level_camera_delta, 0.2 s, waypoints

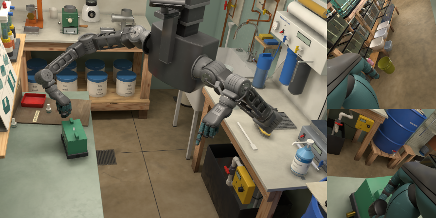R -395 1185 1695, 0 100 1, 92 0 -39, 15, tips 14 27 124, 15 69 125, 6 45 63, -10 43 56. L 266 839 1138, 0 100 0, 68 0 73, 72, tips 15 12 123, 16 -105 124, 6 -44 74, -10 -40 66. Base. Camera 1342, 6 54 84, 99 -12 0

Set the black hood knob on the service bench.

R483542522500524501485t502512497i502487497m500500500r500500500 L500500500500500500500t500500500i500500500m500500500r500500500 B500500500
